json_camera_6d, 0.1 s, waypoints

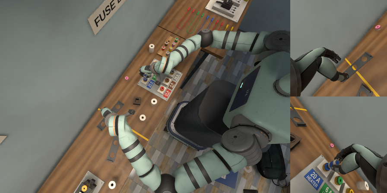R 1 -126 846, -2 28 96, -91 -41 11, 15, tips 12 25 104, 18 53 105, 4 53 105. L -174 95 711, -2 29 96, 80 57 -16, 45, tips 12 -11 104, 18 -69 105, 3 -68 105. Base. Camera 860, 2 -30 -95
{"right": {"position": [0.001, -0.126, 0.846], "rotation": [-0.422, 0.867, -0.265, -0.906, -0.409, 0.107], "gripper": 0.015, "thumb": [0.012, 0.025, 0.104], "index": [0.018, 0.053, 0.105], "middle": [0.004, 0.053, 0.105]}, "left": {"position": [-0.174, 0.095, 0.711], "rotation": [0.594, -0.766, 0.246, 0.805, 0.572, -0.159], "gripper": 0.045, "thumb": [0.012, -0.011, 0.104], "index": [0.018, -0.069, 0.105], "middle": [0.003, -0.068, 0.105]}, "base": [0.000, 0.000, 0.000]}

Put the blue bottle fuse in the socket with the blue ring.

{"right": {"position": [0.001, -0.124, 0.852], "rotation": [-0.422, 0.869, -0.258, -0.906, -0.410, 0.101], "gripper": 0.000, "thumb": [0.013, 0.036, 0.101], "index": [0.018, 0.047, 0.103], "middle": [0.004, 0.047, 0.103]}, "left": {"position": [-0.174, 0.095, 0.712], "rotation": [0.594, -0.766, 0.247, 0.805, 0.572, -0.159], "gripper": 0.046, "thumb": [0.012, -0.010, 0.104], "index": [0.018, -0.069, 0.105], "middle": [0.003, -0.069, 0.105]}, "base": [0.000, 0.000, 0.000]}
